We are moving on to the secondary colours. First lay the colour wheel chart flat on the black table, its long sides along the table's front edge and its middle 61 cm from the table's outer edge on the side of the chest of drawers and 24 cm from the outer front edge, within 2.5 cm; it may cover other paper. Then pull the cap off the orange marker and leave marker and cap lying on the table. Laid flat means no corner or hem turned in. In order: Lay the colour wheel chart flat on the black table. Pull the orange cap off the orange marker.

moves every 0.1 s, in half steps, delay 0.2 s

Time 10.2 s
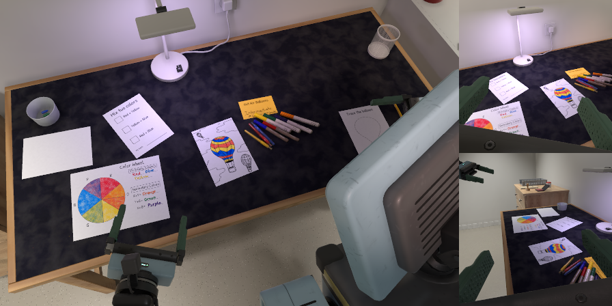C563 R592677359401511496494481598110e705713333 L463663298503526597596526490110e468714204

hold
L490514507496500498500
L475536518492500494500
L461556526486500491500
L451572532482498489500
L446578536481498488500
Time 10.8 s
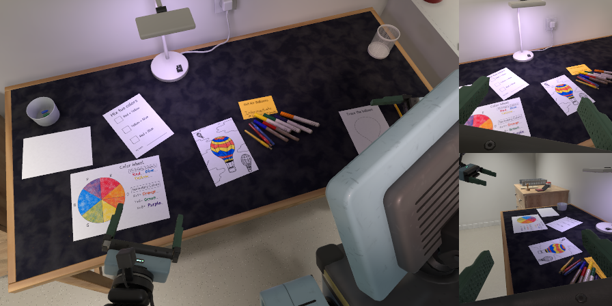C563 R592677359401511496494481598110e705713333 L457671302505533594597521488110e468714203

L445580538481498488495
L445580538481500488500
L445578538483500491494
L445578538485498492500
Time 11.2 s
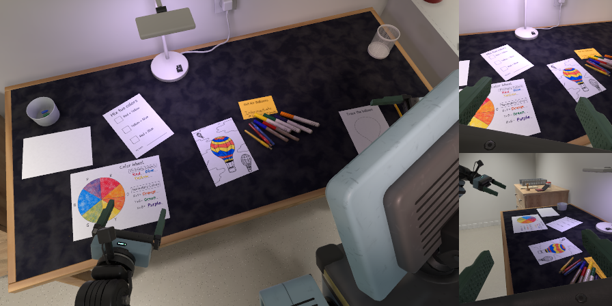C563 R592677359401511496494481598110e705713333 L447686309507544589598511487105e466711204

L445578538488498492492
L445576538489498494500
L445576538490498495491
L446574536493500496500
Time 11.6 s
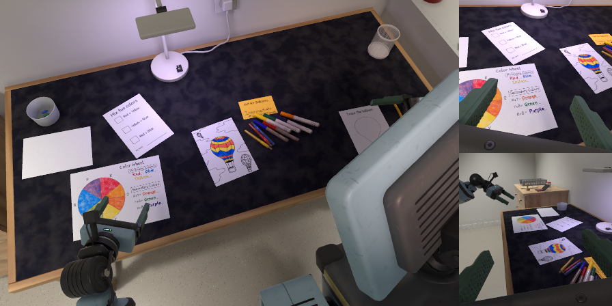C563 R592677359401511496494481598110e705713333 L433705319509553584599504486084e462705208

L446574539494500497495e475458532
L453564535494498497500
L464550526
L478528515499500499500
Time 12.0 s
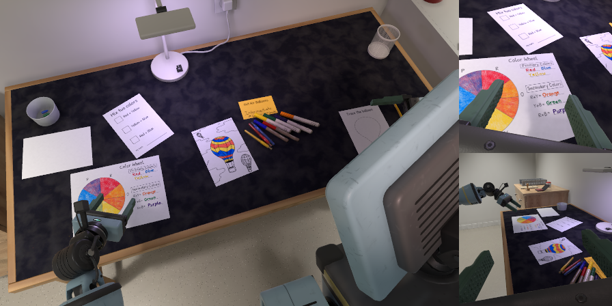C563 R592677359401511496494481598110e705713333 L424719326511557582599501487077e457697214

L490510507
hold
hold
hold
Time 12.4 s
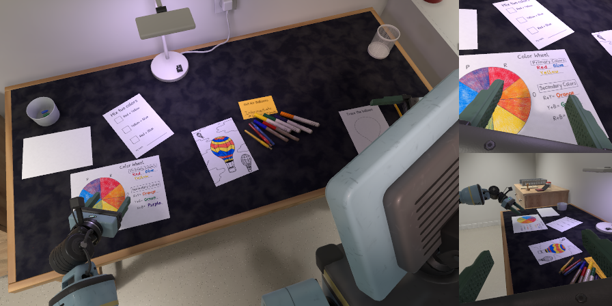C563 R592677359401511496494481598110e705713333 L420723327511557581599500487077e455694217

L499506501
L497530506
L494556511
L491572514
L491572514
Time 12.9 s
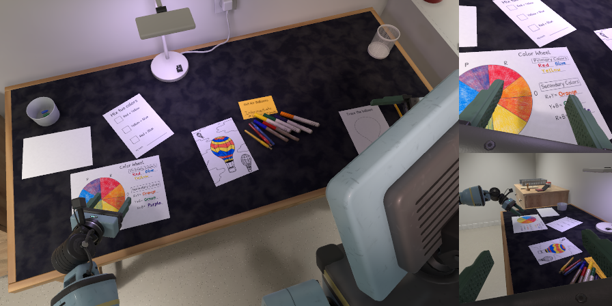C563 R592677359401511496494481598110e705713333 L419731329511557581599500487077e455696219

L497556508
L500536503
L500516500
hold
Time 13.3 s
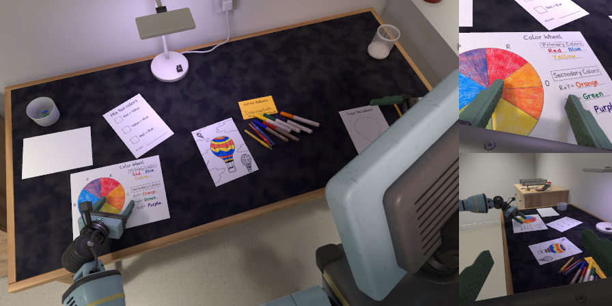C563 R592677359401511496494481598110e705713333 L418741330511557581599500487077e457703222

hold
L513508479499498499500e505496473
L527506458e513500450
L536506445499498499500e522510436
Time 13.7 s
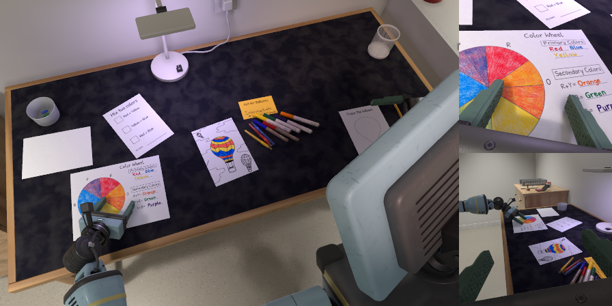C563 R592677359401511496494481598110e705713333 L419741329510557582599501487077e457703220

L537506440499496499500e529516432
L539506439497496500500e535518432
L540504438496496498500
L540504438
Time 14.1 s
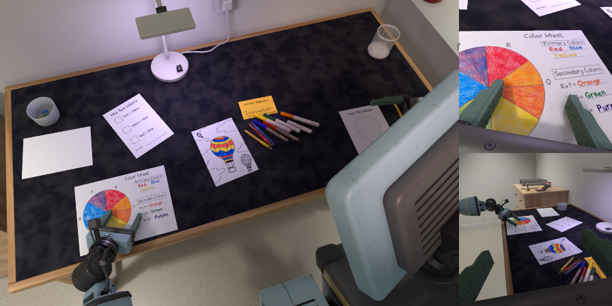C563 R592677359401511496494481598110e705713333 L428741316508557582600501490077e463706207

L537502440499498499500
L531502452499496499500
L524500464499498501500
L512484478501504507500
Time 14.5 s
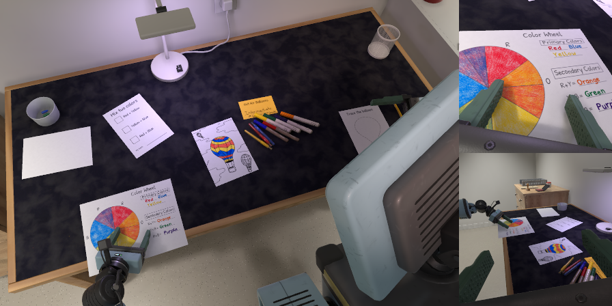C563 R592677359401511496494481598110e705713333 L434741306506557582600500493077e472710195

L502468487502510514500
L502464487504516521500
L506472480503518527496
L507482475506520530500
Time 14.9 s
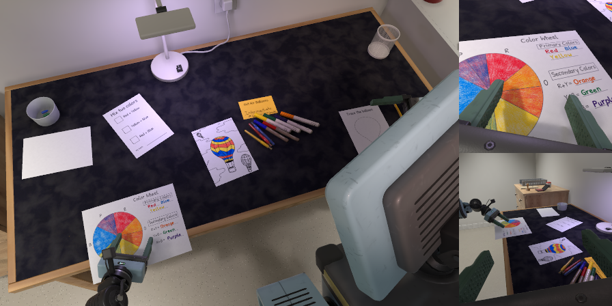C563 R592677359401511496494481598110e705713333 L436736302505556582598511486077e474711191

L507488472506520530494
L504492472506520530500
L504496472506520530493
L505500470506520530500
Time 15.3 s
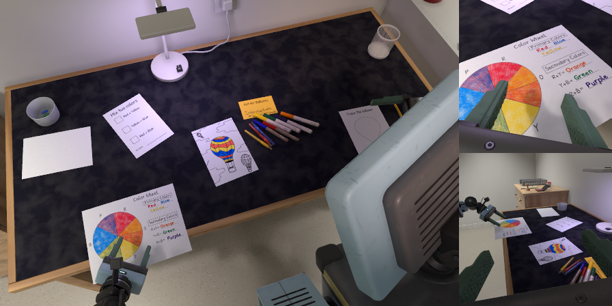C563 R592677359401511496494481598110e705713333 L437733296505554584589536472061e480714188

L502500470506520530493
L502500470506520530500
L502498470505520528494
L505498470505520528500
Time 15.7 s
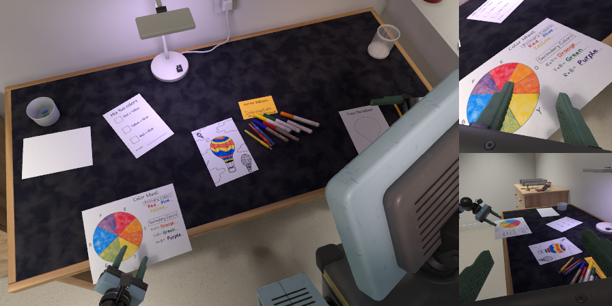C563 R592677359401511496494481598110e705713333 L438733290506551586576553463053e485718185

L504500469506520530493
L504500469506520530500
L502500470506520530496
L502506476506520530500
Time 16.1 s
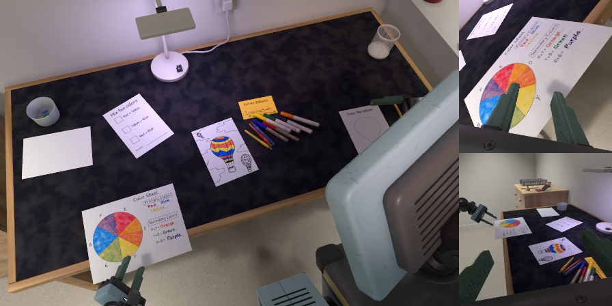C563 R592677359401511496494481598110e705713333 L439733283507549587556570455040e490721183

L502516482506520530500
L502528490506520530500
L502540496505518528500
L500538500505516526500
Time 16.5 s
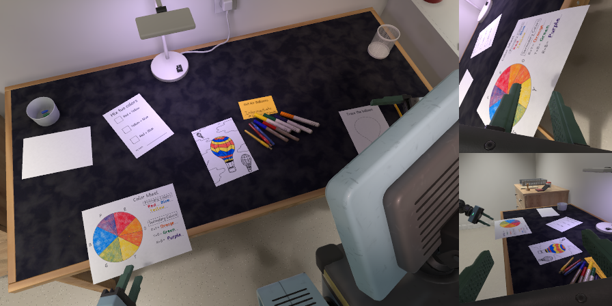C563 R592677359401511496494481598110e705713333 L439736279510547588532582452036e494725184

L500530500505514520500
L500516500
L501504501500502503500
L500500500
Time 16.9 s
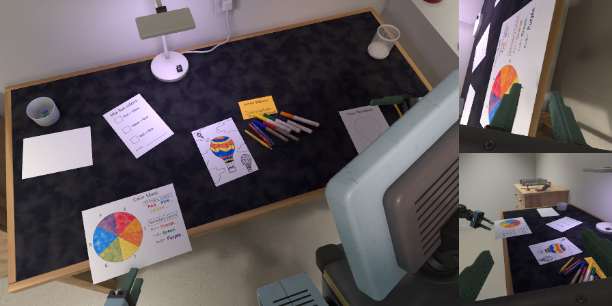C563 R592677359401511496494481598110e705713333 L439743279511546588515587453036e496729186

hold
hold
hold
L501498521
L501498542
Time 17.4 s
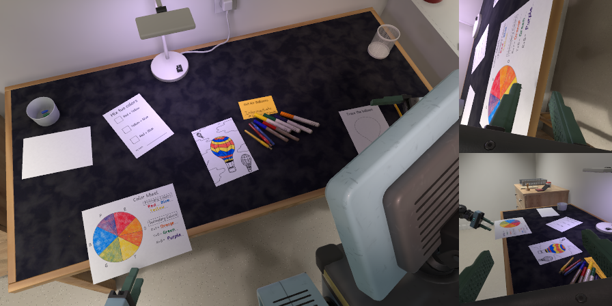C563 R592677359401511496494481598110e705713333 L439743280511546588515587452036e496729186

L502496552
L503492550500500500486
L500482535
L499476520
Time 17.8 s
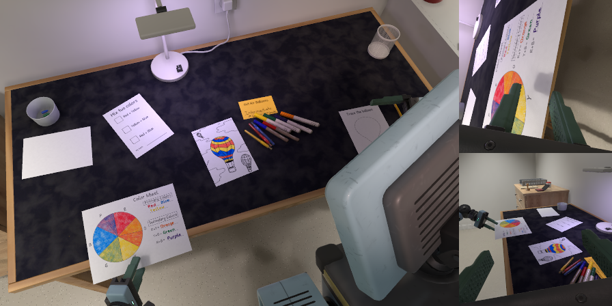C563 R592677359401511496494481598110e705713333 L440741290511546588515587452028e491729189

L498482507
L499492501
hold
L500500500500500500478
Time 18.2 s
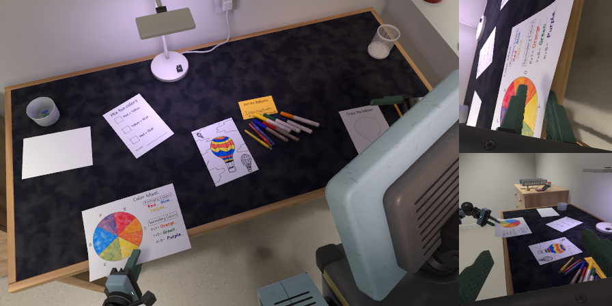C563 R592677359401511496494481598110e705713333 L439738292511546588515587452022e489727190

hold
hold
hold
L501496501
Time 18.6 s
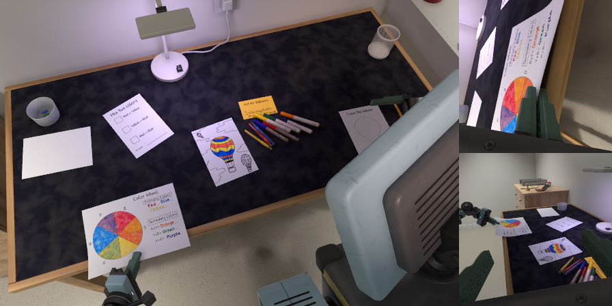C563 R592677359401511496494481598110e705713333 L439738292511546588515587452001e489727190

L498472507499500499500
L495446515496500498500
L492424524494500500500
L491414528494500500500
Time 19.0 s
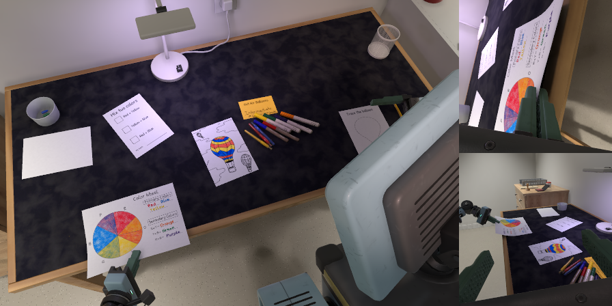C563 R592677359401511496494481598110e705713333 L439730294511548587516586451001e485725191

L487412536496500498500
L486414546496500498500
L483416555496500498500
L480418560
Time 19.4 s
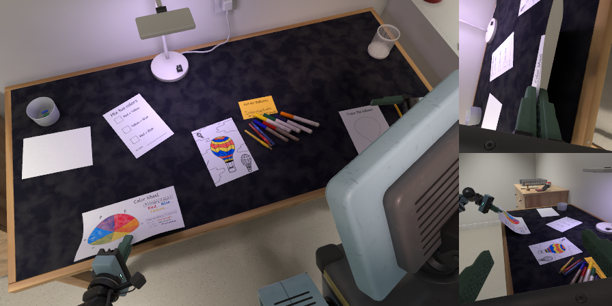C563 R592677359401511496494481598110e705713333 L436711302512551585516584448001e473714196

L481420567499500499500
L488426572499500499500
L504440581497500500500
L524460587
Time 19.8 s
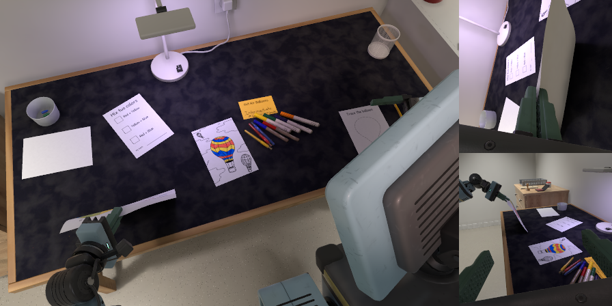C563 R592677359401511496494481598110e705713333 L433694317513553584517582446001e460699206

L541480591
L551496589
L555502591
L558504591
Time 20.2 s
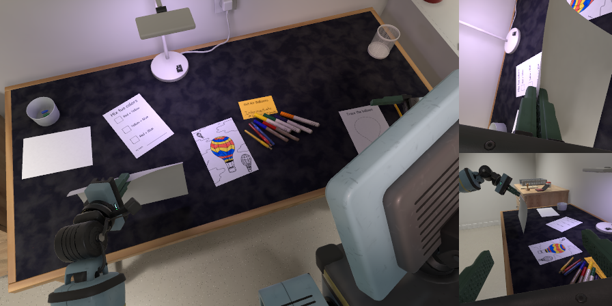C563 R592677359401511496494481598110e705713333 L441690334512553584517582445001e454683216

L558504588
L556504590e496424578
L556506590499500499500
L556508590
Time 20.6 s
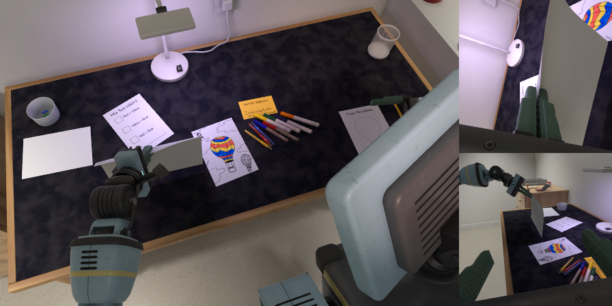C563 R592677359401511496494481598110e705713333 L454691356512553584517582445001e452664230

L556504590
L555504588
L556504590
L552504585
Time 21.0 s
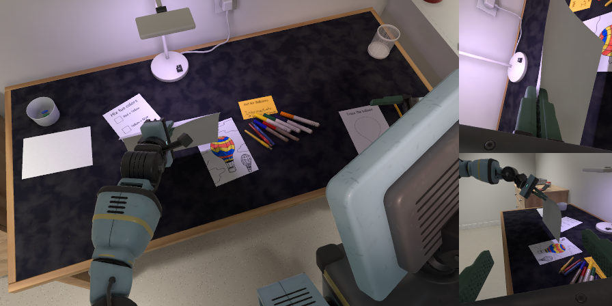C563 R592677359401511496494481598110e705713333 L465691373513554584517582445001e455652251

L543502569
L531502551
L516500526
L505500509
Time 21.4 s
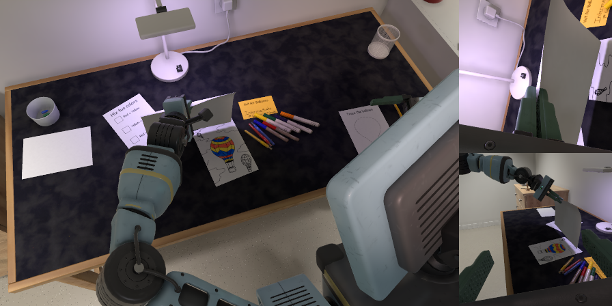C563 R592677359401511496494481598110e705713333 L475692389513553584517582445001e462646267

hold
hold
hold
hold
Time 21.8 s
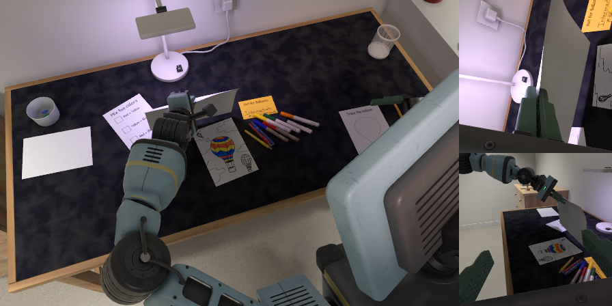C563 R592677359401511496494481598110e705713333 L476692390513553584517582445001e462646269

hold
L499500499
hold
hold
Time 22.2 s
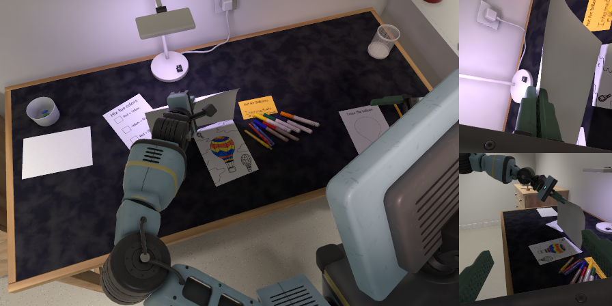C563 R592677359401511496494481598110e705713333 L475692390513553584517582445001e462646268

hold
hold
hold
L502522493
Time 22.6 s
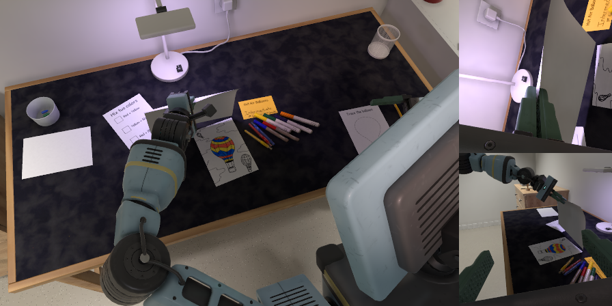C563 R592677359401511496494481598110e705713333 L475692390513553584517582445001e462646268

L506546483499500499500
L509558472
L514558465497500500500
L518548458
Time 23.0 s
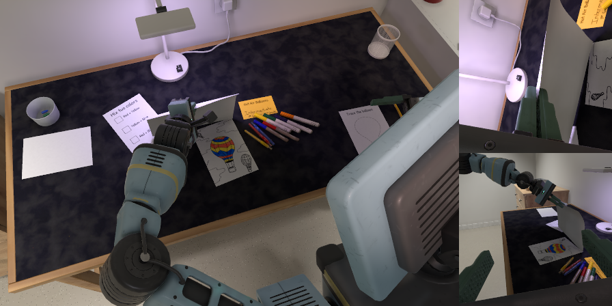C563 R592677359401511496494481598110e705713333 L476701385513553583518582445001e462645268

L517536457e556422522
L514530454499498499500
L512540448e528466507
L515544442e511482498
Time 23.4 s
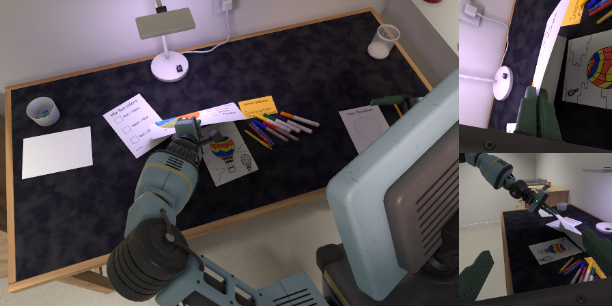C563 R592677359401511496494481598110e705713333 L480708377513554583518581444001e472631271

L518550443e497500494
L517550448497500500500e488512492
L516554452e478522491
L514554457497500500500e475528491
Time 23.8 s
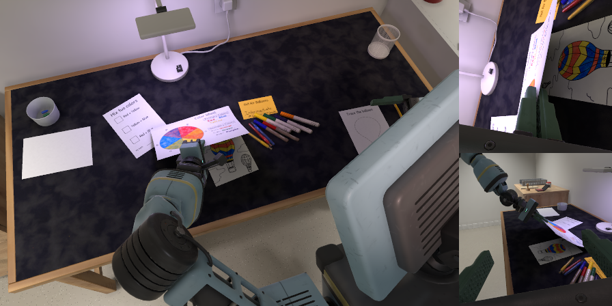C563 R592677359401511496494481598110e705713333 L483718366513555583518581444001e473630271

L514556459e472536491
L514554462496500498500e469540488
L512550466e471542489
L509542472e476534489
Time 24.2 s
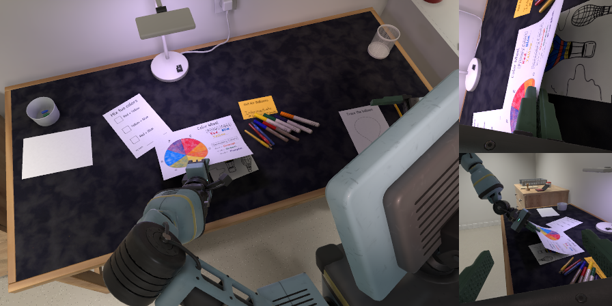C563 R592677359401511496494481598110e705713333 L486730357513556582519580442001e467637269

L506524483e487522495
hold
hold
hold
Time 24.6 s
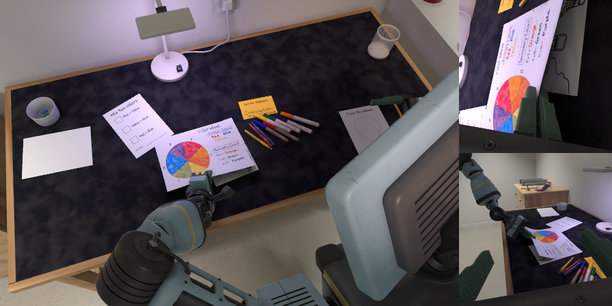C563 R592677359401511496494481598110e705713333 L487736353513556582519579442001e464642267

hold
hold
hold
L501500501
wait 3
L500500500499500499520
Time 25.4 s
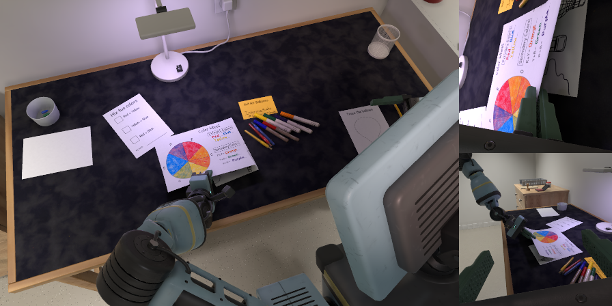C563 R592677359401511496494481598110e705713333 L487736353513557581519579442001e464642268

hold
hold
hold
L499500490
L497500473
